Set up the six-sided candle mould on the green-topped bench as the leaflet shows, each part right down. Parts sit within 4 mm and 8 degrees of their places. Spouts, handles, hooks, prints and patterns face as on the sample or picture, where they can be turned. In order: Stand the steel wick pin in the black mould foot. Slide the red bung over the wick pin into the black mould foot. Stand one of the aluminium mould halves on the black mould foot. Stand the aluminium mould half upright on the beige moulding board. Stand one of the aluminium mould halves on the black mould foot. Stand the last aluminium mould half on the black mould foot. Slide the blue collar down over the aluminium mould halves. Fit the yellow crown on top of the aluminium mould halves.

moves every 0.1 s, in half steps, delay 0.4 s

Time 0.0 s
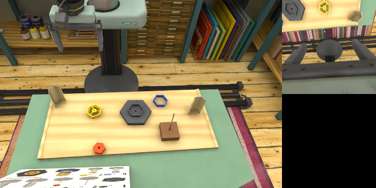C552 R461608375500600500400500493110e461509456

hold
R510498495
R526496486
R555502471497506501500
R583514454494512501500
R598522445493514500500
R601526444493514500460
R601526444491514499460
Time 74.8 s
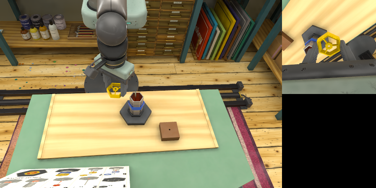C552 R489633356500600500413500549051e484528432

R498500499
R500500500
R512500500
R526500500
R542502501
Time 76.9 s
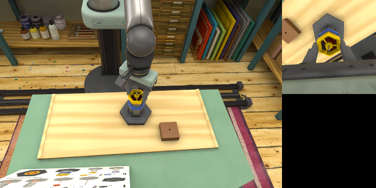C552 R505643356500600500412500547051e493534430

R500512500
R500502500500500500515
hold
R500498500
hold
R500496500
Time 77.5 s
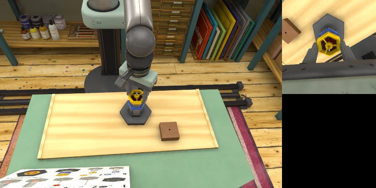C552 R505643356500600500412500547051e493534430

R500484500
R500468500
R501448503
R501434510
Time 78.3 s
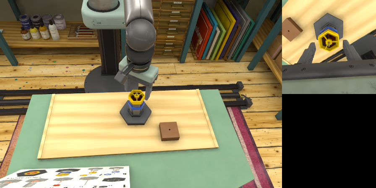C552 R505637357500600500412500547066e492531433

R498492518
R501498506
hold
hold
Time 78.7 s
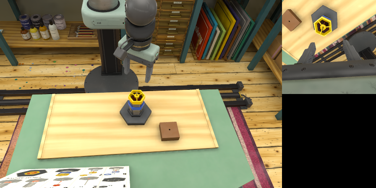C552 R505625365500600500412500547066e489522442

hold
hold
hold
hold
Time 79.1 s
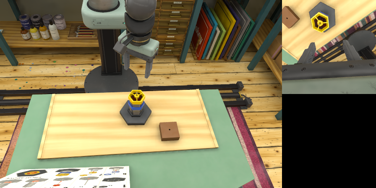C552 R505624367500600500412500547066e489520444

hold
hold
hold
hold
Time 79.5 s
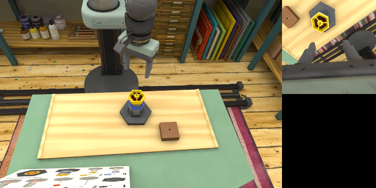C552 R505624367500600500412500547066e489520444

hold
hold
hold
hold
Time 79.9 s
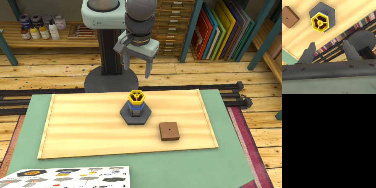C552 R505624367500600500412500547066e489520444

done
